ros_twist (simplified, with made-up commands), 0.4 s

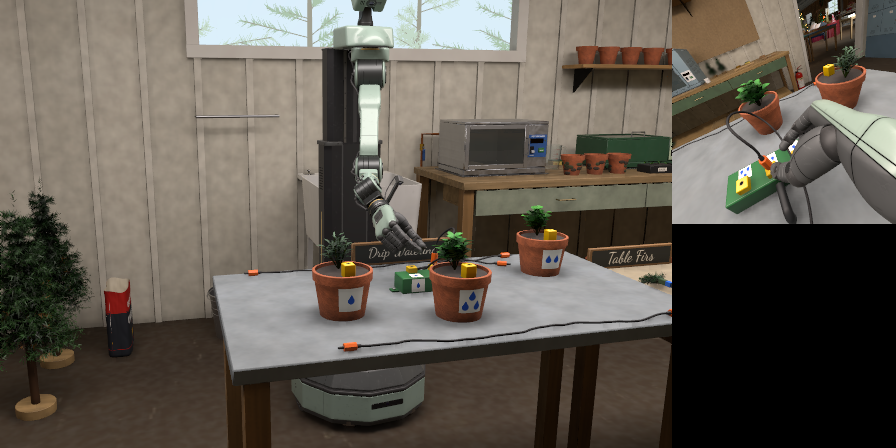R 815 -179 112, 54 59 -60, 72 -70 -4, 12, tips 20 34 149, 21 78 150, 8 53 89, -13 48 79. Base. Camera 2306 -1011 543, -91 36 -21, 36 93 0

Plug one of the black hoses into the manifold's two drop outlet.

twist: {linear: {x: 0.061, y: 0.074, z: 0.001}, angular: {x: 0.00, y: 0.00, z: 0.00}}
gripper: {position: 0.004}
thumb: {thumb_x: 0.001, thumb_y: 0.013, thumb_z: -0.001}
index: {index_x: 0.003, index_y: -0.013, index_z: 0.001}
middle: {middle_x: 0.000, middle_y: 0.000, middle_z: 0.000}
ring: {ring_x: 0.000, ring_y: 0.000, ring_z: 0.000}
cmd_vel: {linear: {x: 0.000, y: 0.000}, angular: {z: 0.000}}
